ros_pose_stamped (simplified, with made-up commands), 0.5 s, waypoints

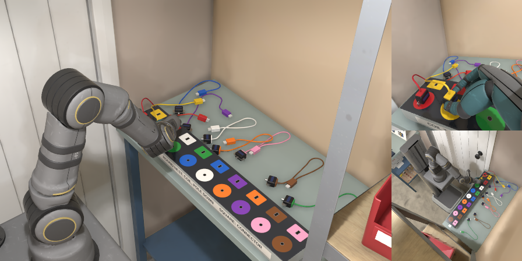R 449 188 932, 1 77 -64, 100 -1 1, 11, tips 12 23 104, 13 56 105, 6 37 53. Base. Camera -155 -722 1838, 48 59 -65, 78 -62 1
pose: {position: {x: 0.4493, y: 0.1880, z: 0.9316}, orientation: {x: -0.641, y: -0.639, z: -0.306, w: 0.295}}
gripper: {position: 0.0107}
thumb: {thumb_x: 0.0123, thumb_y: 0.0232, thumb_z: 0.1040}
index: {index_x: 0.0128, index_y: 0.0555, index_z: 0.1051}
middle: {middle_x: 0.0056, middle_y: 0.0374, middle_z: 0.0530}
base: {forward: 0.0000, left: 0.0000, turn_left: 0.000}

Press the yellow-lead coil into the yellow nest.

pose: {position: {x: 0.4490, y: 0.1882, z: 0.9210}, orientation: {x: -0.641, y: -0.639, z: -0.306, w: 0.295}}
gripper: {position: 0.0000}
thumb: {thumb_x: 0.0159, thumb_y: 0.0470, thumb_z: 0.0950}
index: {index_x: 0.0168, index_y: 0.0306, index_z: 0.0951}
middle: {middle_x: 0.0056, middle_y: 0.0369, middle_z: 0.0533}
base: {forward: 0.0000, left: 0.0001, turn_left: 0.001}
